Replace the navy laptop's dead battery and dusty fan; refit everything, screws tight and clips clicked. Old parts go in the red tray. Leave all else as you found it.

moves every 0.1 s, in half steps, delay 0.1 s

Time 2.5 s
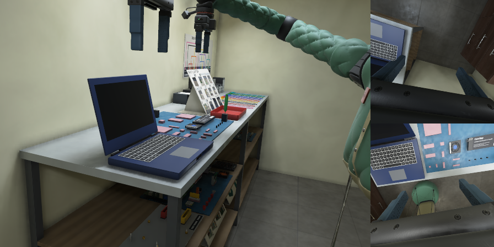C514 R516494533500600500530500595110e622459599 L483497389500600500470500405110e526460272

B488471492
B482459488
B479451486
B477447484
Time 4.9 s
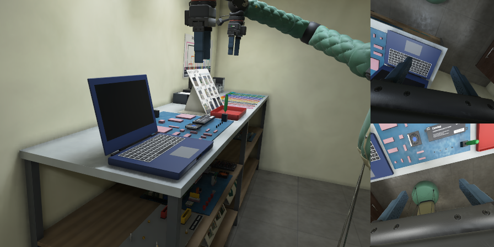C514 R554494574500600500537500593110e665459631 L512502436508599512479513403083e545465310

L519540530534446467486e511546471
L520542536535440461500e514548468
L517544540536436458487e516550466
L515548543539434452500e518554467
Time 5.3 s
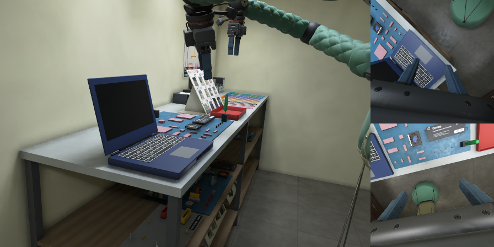C514 R554494573500600500537500593110e665459631 L515511443520590539520535409055e548474303

L511550544539432450486e518560469
L509554544540430448500e519558471
R500500498500500500495 L507558544542428444486e521552473
R493508483 L505562543544428443500
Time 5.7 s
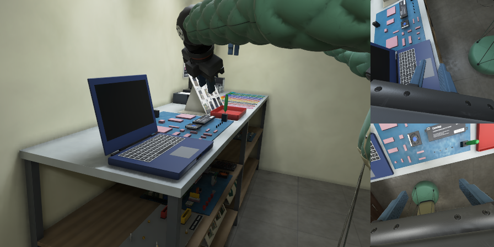C514 R554494573500600500537500593110e665459631 L517521452521567571571539442028e553485295

R482516462500500500486 L503562541544430443500
R469530436 L504562537547430441500
R459538422500500500489e421488474 L503556529546434443500
R460538424 L503546519539444450500
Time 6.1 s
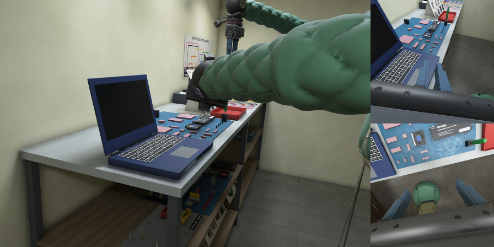C514 R551497568500600500537500593096e658458630 L518533459504540591598517488014e557495290

R469530436 L504534513534456459500
R475524445 L506526511530464467500e483544515
R470528438500500502490e432498472 L504530511533460463500
R459538420e415496463 L502530511541454452500
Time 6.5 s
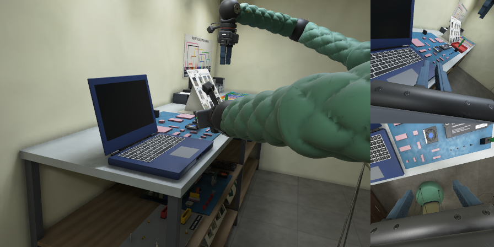C514 R542505552501600500537499593085e645457625 L518543463476516596594478527014e556502291

R450546404500500500489e399498452 L501542506548448443500
R447552399e394506447 L498548502553446442500
R447550399500500502489e396510443 L498548502552448446500
R448548400e399512440 L502548502551452450500
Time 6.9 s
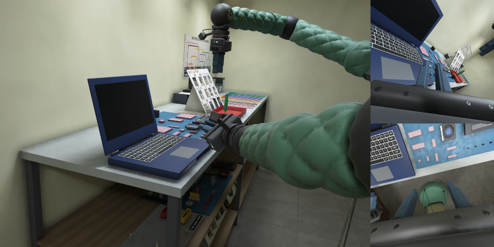C514 R532514534501600501537499593064e627455616 L517552464447501585565436541014e550513298

R450548400498500502497e400516434 L506550501551454454500
R450548400e403518430 L508550499548456458500
R450548402e404520424 L510548500543460465500
R449550398 L514548498540464468500
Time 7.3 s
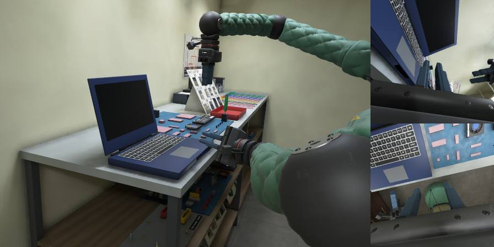C514 R521525513501600500537500593050e608457603 L517562464422497563526407527014e542530310

R450546402 L518542499537468476500
R455542411 L520534499532470481500
R462534426 L516528503523478486500
R474524449e454520449 L502522513
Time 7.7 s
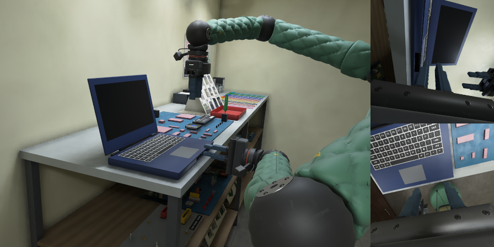C514 R510536492501600500537500593050e591461588 L520572463409499542503400504014e539546322

R487512469 L493516519502496498500
R496504487 L489512518e488504522
R500498498 L491508515
L494504509
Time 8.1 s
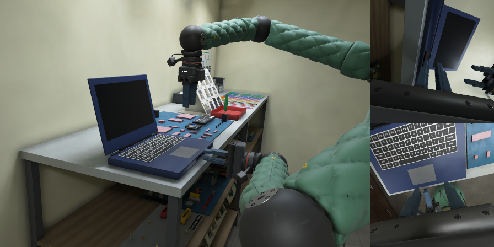C514 R506540484500600500537500593050e585463581 L519576466407500537500400500014e538551328

L499502506
hold
hold
hold
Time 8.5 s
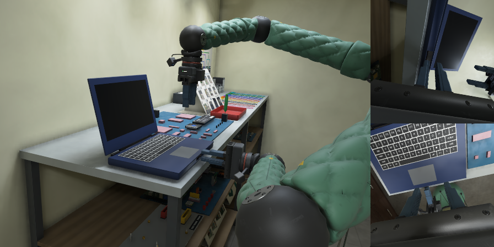C514 R505540484500600500537500593050e585463581 L518577467407500537500400500014e537551329

hold
hold
R506496503 L504496503
R505494505 L506494503
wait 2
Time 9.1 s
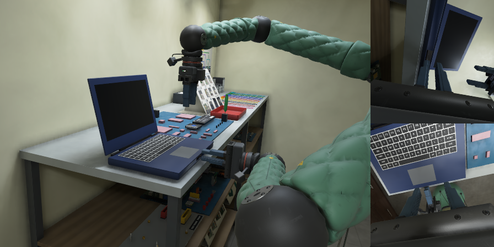C514 R506539485500600500537500593050e585463581 L518577468407500537500400500014e537552329

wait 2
L498496502
L493496503
L491496505
L493496505
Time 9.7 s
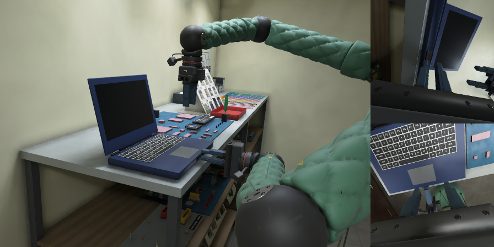C514 R506539485500600500537500593050e585463581 L518577468407500537500400500014e537551329

L495496503
L497498504
L497498504
L497496504
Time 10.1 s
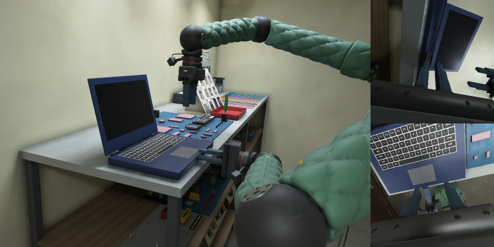C514 R506539485500600500537500593050e585463581 L516577468407500537500400500014e537551329

hold
hold
L502498502
L495498505
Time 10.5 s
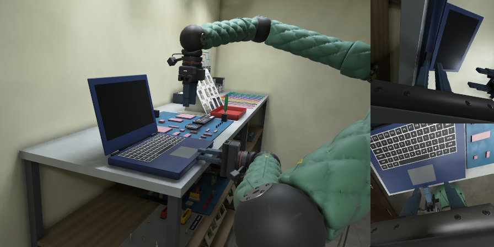C514 R506539485500600500537500593050e585463581 L515576469407500537500400500014e536551330

L486498508
L484498507
L489498506498502502500
L495496505491502505500e493490507
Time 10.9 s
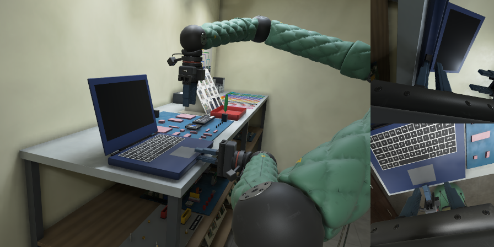C514 R506539485500600500537500593050e585463581 L512577470407500537500400500014e536551330

L501496504484500507500
R504496501 L503496505483500507500
L504498503483500507500
L502498502487500506500
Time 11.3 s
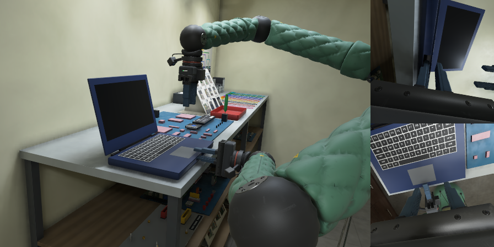C514 R506539485500600500537500593050e585463581 L512577471407500537504401510014e535549331

L502498500491500503500
L502498500504500499500
L502498498515500495500e502504500
L500498498522500492500
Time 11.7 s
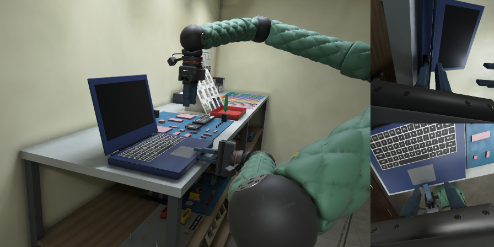C514 R506539485500600500537500593050e585463581 L512577471407500537505401512014e534549331

L502498498522500492500
L502496500513500494500
hold
hold
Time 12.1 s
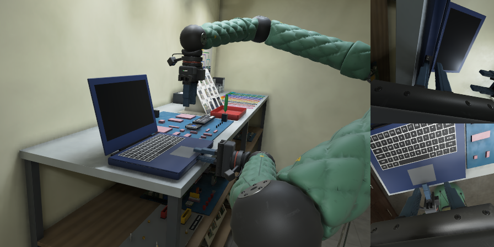C514 R506539485500600500537500593050e585463581 L512577470407500537500400500014e536550330

hold
L504502501500500500486
L504504501
hold
hold
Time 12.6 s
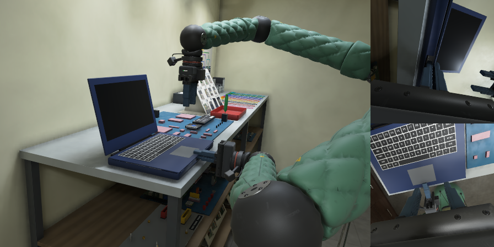C514 R506539485500600500537500593050e585463581 L512577470407500537500400500003e536551330

L502498500
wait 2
L502488500
L502474500
L502456500e493482503
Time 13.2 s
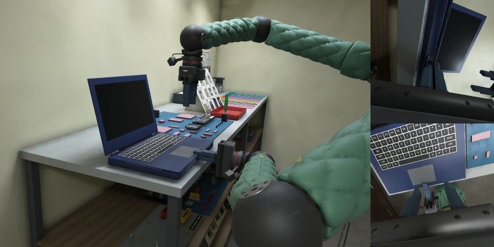C514 R506539485500600500537500593050e585463581 L512577470407501538499400500003e536550330

L502444498e492476499
L494432477501500504500e501460474
L484434451501500506500e516452442
L470452416e540446410
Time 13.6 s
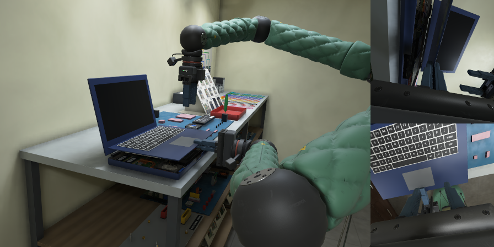C514 R506539485500600500537500593050e585462581 L511566467407501537499400501003e535545327

L464480392e560444391
L458494379502498502500e573444387
L459496377e580444390
L460496381e582446401
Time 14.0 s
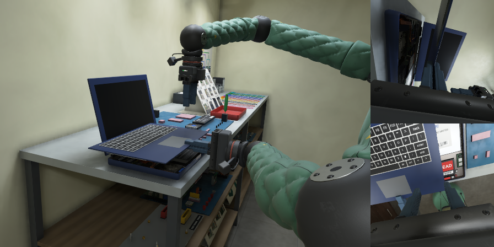C514 R506539484500600500537500593050e585462581 L503562445407500538500400500003e547532306

L460496381e583442409
L460494379
R502498500500502500500 L458496379
R497500495500514500500 L459496377
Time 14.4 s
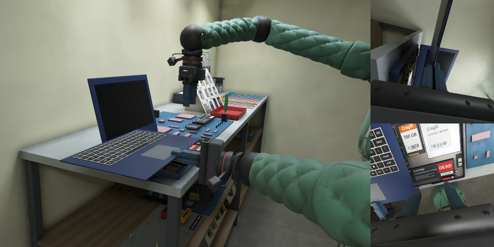C514 R506539485500600500537500593050e586463582 L494562420407500538500400500003e565520285

R490504488502528500500 L458496379
R483510479502548500500 L460494381
R478514474500562500500 L460494381
R475518471500574500500e470500452 L458494381
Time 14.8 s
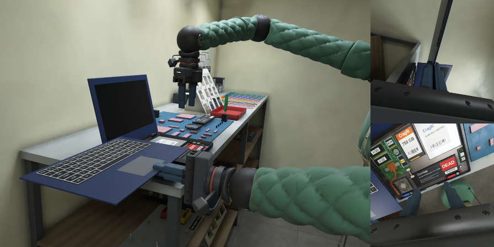C514 R503541481500600501559499581050e583462578 L485562395407500538500400500003e583509272

R473518469500580502500e467500445 L458494381
R472520465500580502500e465504443 L463494388
R473528467500580500500e465510443 L469494401
R473548467500580502500e462520441 L475494425
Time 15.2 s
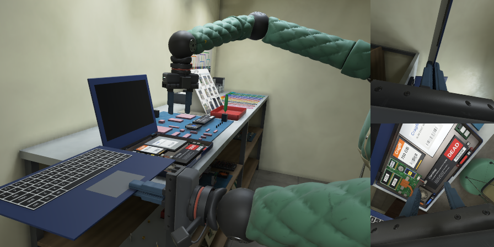C514 R497546474501600500593499537050e578461569 L476562371407500538500400500003e597501266

R476568465500580502500e462528441 L483494448
R479582468500574502500e459542442 L492494474
R482582473500564502500e465542447
R490568478500548502500
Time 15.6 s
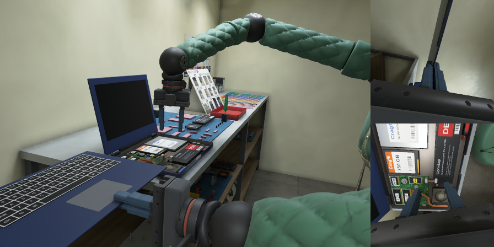C514 R491560467501600501599499483050e572464559 L473562362407500537500400500003e602498264

R493544484500532502500
R499520494500518500500
hold
hold
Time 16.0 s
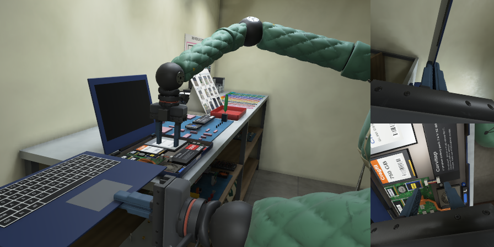C514 R489569465501600500593500463050e568469554 L473562362407500537500400500003e602498264

hold
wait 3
L502492502
hold
hold
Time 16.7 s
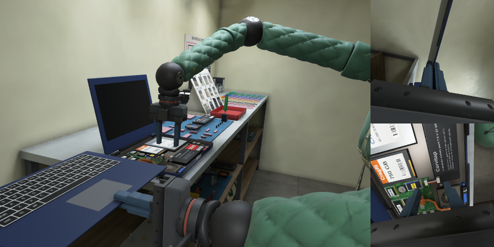C514 R489569465501600500593500463050e568469554 L473562362407500537500400500003e602498264

hold
R502514500
R502532500
R504538503
R504534503
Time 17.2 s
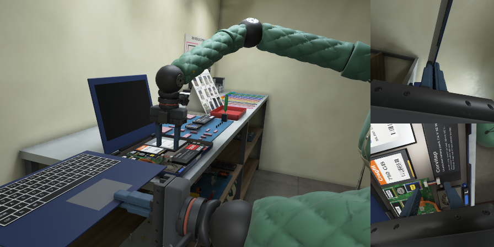C514 R489572464501600500593500463050e568471554 L473562362407500537500400500003e602498264

R504526503
R502520500
R502510500
R504504501
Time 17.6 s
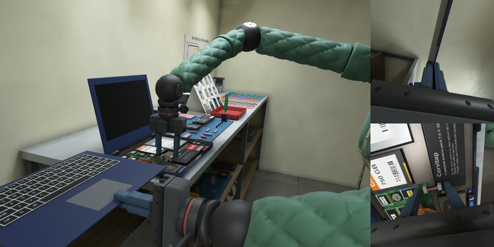C514 R489579465501600500593500463050e567475553 L473562362407500537500400500003e602498264

hold
R504498503500500502460
R502496500500500502460
R502496500500500500460
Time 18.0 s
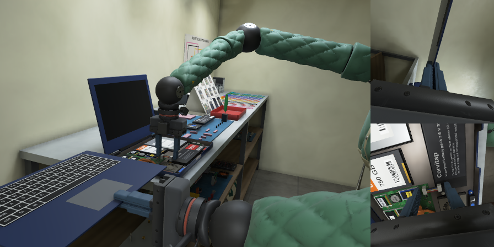C514 R490580465500600500593500463050e567475553 L473562362407500537500400500003e602498264

R502496500498500500461
hold
hold
hold
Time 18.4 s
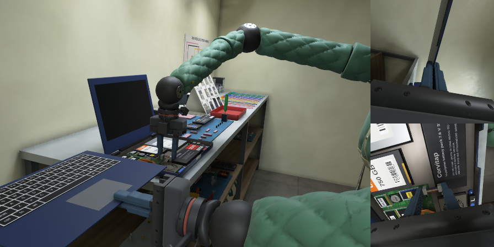C514 R490580465500600500593500463039e567475554 L473562362407500537500400500003e602498264

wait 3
R502494500
R502488500
R502480500
R504474501
